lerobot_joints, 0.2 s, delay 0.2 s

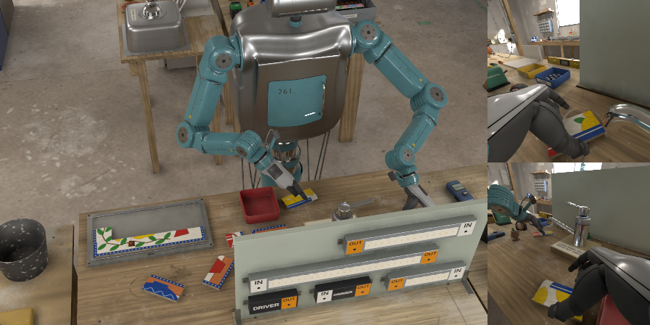R joints 12 24 -23 127 39 -69 37, 405 -63 61, -13 57 -81, 98 22 -1, 50, tips 15 2 124, 15 92 126, 6 44 74. L joints 54 42 -66 94 10 -65 126, 626 247 31, 47 -35 -81, -60 -80 0, 50, tips 15 -2 125, 15 -91 125, 6 -44 74. Torso joints 283. Base. Camera 1695 -505 1381, -73 15 -67, 21 98 -1
{"right_j1.pos": 12.2, "right_j2.pos": 24.3, "right_j3.pos": -23.1, "right_j4.pos": 126.5, "right_j5.pos": 38.5, "right_j6.pos": -69.1, "right_j7.pos": 37.4, "right_grip.pos": 53, "right_thumb_x.pos": 15.3, "right_thumb_y.pos": 2.2, "right_thumb_z.pos": 124.3, "right_index_x.pos": 15.0, "right_index_y.pos": 91.8, "right_index_z.pos": 125.7, "right_middle_x.pos": 6.0, "right_middle_y.pos": 43.6, "right_middle_z.pos": 74.2, "left_j1.pos": 54.3, "left_j2.pos": 41.8, "left_j3.pos": -65.8, "left_j4.pos": 93.7, "left_j5.pos": 10.2, "left_j6.pos": -65.1, "left_j7.pos": 125.7, "left_grip.pos": 52, "left_thumb_x.pos": 14.9, "left_thumb_y.pos": -2.4, "left_thumb_z.pos": 124.7, "left_index_x.pos": 14.9, "left_index_y.pos": -91.1, "left_index_z.pos": 125.5, "left_middle_x.pos": 6.1, "left_middle_y.pos": -43.6, "left_middle_z.pos": 73.9, "t1.pos": 283.3, "forward.pos": 0.0, "left.pos": 0.0, "turn_left.pos": 0.0}

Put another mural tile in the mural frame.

{"right_j1.pos": 10.8, "right_j2.pos": 23.4, "right_j3.pos": -25.3, "right_j4.pos": 121.7, "right_j5.pos": 37.9, "right_j6.pos": -64.0, "right_j7.pos": 33.5, "right_grip.pos": 53, "right_thumb_x.pos": 15.4, "right_thumb_y.pos": 2.2, "right_thumb_z.pos": 124.3, "right_index_x.pos": 15.3, "right_index_y.pos": 92.0, "right_index_z.pos": 125.6, "right_middle_x.pos": 6.0, "right_middle_y.pos": 43.6, "right_middle_z.pos": 73.6, "left_j1.pos": 54.2, "left_j2.pos": 41.9, "left_j3.pos": -65.8, "left_j4.pos": 93.7, "left_j5.pos": 10.2, "left_j6.pos": -65.0, "left_j7.pos": 125.7, "left_grip.pos": 52, "left_thumb_x.pos": 15.1, "left_thumb_y.pos": -2.4, "left_thumb_z.pos": 124.7, "left_index_x.pos": 14.9, "left_index_y.pos": -90.9, "left_index_z.pos": 125.5, "left_middle_x.pos": 6.1, "left_middle_y.pos": -43.7, "left_middle_z.pos": 74.0, "t1.pos": 283.3, "forward.pos": 0.0, "left.pos": -0.2, "turn_left.pos": 0.0}
